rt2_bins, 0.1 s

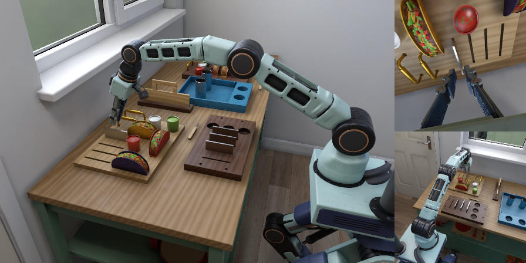R 805 -48 117, 37 -2 -93, 4 100 0, 22. Base. Camera 256 840 707, 22 -81 -54, -96 -27 2

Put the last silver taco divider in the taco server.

0 128 128 124 128 128 128 214 128 128 128
